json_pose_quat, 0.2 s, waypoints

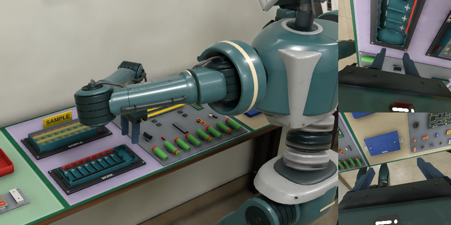R 312 -314 241, 0 0 -100, 0 -100 0, 110. L 350 296 60, 0 0 -100, 100 -1 0, 44. Base. Camera -739 1025 934, 67 -54 -52, -60 -80 5
{"right": {"position": [0.312, -0.314, 0.241], "rotation": [0.000, -1.000, 0.000, 0.000], "gripper": 0.110}, "left": {"position": [0.350, 0.296, 0.060], "rotation": [0.001, -0.711, -0.703, 0.000], "gripper": 0.044}, "base": [0.000, 0.000, 0.000]}

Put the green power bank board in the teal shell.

{"right": {"position": [0.311, -0.314, 0.241]}, "left": {"position": [0.386, 0.177, 0.061], "rotation": [0.000, -0.711, -0.703, 0.004]}}
